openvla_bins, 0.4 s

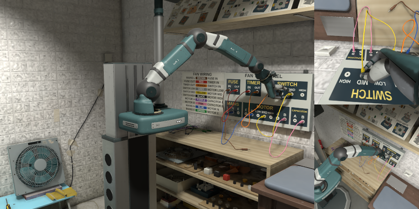R 693 -56 1495, 99 15 9, -17 92 35, 2, tips 15 35 124, 16 58 125, 7 45 63. Base. Camera 457, -1 -99 -14

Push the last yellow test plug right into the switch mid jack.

128 129 127 128 128 128 12 128 127 128 128 129 128 128 128 128 128 128 128
